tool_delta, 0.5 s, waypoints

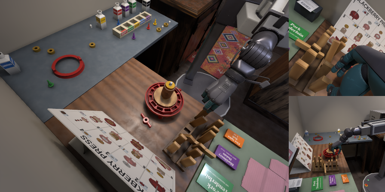R 324 485 267, 0 100 0, -73 0 -68, 26, tips 15 27 121, 23 68 123, 6 68 123, -8 31 78, -18 32 70. Base. Camera 641, 9 85 53, 99 -10 0

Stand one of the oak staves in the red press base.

R502502511500500497498t500502500i500496500m500499500r500500500l500500501 B500500500
